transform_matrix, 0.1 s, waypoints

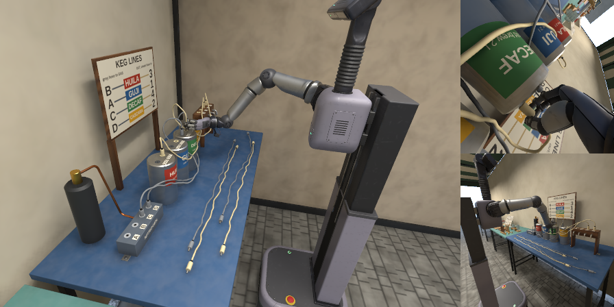R 696 -179 236, 98 -20 -4, 20 98 5, 9, tips 12 27 104, 20 50 105, 5 47 105, -9 36 46. Base. Camera 285 939 726, 14 -86 -48, -98 -19 5
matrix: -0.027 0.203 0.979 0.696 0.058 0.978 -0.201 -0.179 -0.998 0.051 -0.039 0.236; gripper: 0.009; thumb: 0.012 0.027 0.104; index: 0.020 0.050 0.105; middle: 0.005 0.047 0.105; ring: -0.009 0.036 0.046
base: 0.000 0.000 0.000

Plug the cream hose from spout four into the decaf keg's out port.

matrix: -0.029 0.204 0.979 0.696 0.057 0.978 -0.202 -0.179 -0.998 0.050 -0.040 0.232; gripper: 0.000; thumb: 0.014 0.041 0.099; index: 0.019 0.044 0.103; middle: 0.004 0.041 0.102; ring: -0.008 0.035 0.047
